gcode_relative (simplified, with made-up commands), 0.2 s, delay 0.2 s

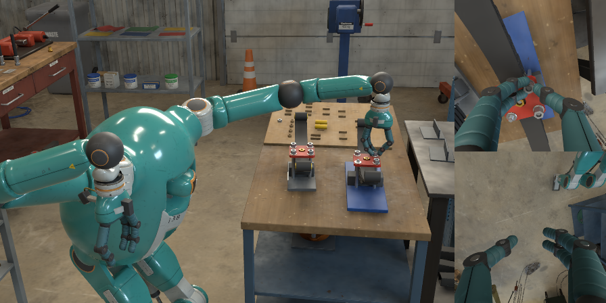R 267 -460 233, 0 0 -100, 0 100 0, 40, tips 0 -29 145, 12 28 146, -12 28 146. L 623 480 124, 0 1 -100, 99 -11 0, 5, tips 0 12 145, 12 -9 146, -12 -11 146. Base. Camera 896 -1214 886, -40 82 -41, 91 42 -4

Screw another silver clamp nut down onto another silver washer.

T1 G91 G1 X0.0 Y0.0 Z0.0 A0.0 B0.0 C0.0 S40.8
T2 G91 G1 X-0.8 Y-1.2 Z1.0 A0.1 B0.0 C-22.9 S0.0
